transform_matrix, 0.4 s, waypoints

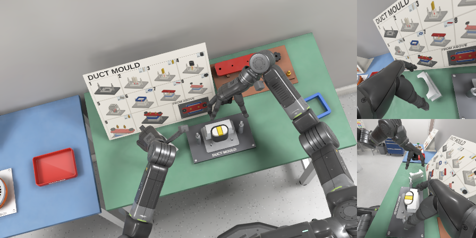R 512 -157 139, -47 30 -83, 49 87 3, 96, tips 15 -11 123, 24 104 125, 6 105 125, -10 40 62, -21 39 56. L 563 91 111, 0 -13 -99, -98 -21 3, 96, tips 15 12 123, 24 -104 125, 6 -105 126, -10 -40 66, -21 -39 60. Base. Camera 45 136 1641, 34 -9 -94, -49 -87 -10
right matrix: -0.730 0.494 -0.472 0.512 0.395 0.869 0.297 -0.157 0.557 0.030 -0.830 0.139; gripper: 0.096; thumb: 0.015 -0.011 0.123; index: 0.024 0.104 0.125; middle: 0.006 0.105 0.125; ring: -0.010 0.040 0.062; little: -0.021 0.039 0.056
left matrix: 0.216 -0.976 -0.001 0.563 -0.968 -0.214 -0.131 0.091 0.127 0.029 -0.991 0.111; gripper: 0.096; thumb: 0.015 0.012 0.123; index: 0.024 -0.104 0.125; middle: 0.006 -0.105 0.126; ring: -0.010 -0.040 0.066; little: -0.021 -0.039 0.060
base: 0.000 0.000 0.000

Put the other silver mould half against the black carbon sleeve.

right matrix: -0.418 0.833 -0.362 0.427 0.590 0.552 0.590 -0.295 0.691 0.033 -0.722 0.140; thumb: 0.016 -0.012 0.123; index: 0.024 0.105 0.125; ring: -0.010 0.040 0.065; little: -0.021 0.039 0.059
left matrix: 0.295 -0.956 0.012 0.568 -0.956 -0.295 0.000 0.078 0.003 -0.011 -1.000 0.107; index: 0.024 -0.105 0.125
